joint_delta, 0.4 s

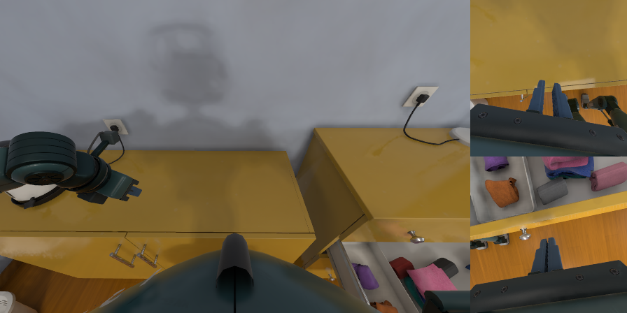R joints 102 141 -141 71 122 -42 -88, -45 -644 173, 32 0 -95, 0 -100 0, 2. L joints 78 80 -77 143 70 -82 44, 354 272 449, 38 -1 -93, -31 -94 -12, 15. Torso joints 428. Base. Head 0 43. Camera 112 0 798, 73 0 -68, 0 -100 0

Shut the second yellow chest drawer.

R572497467439492493472504 L500500500500499500500500 B500500500 E500500
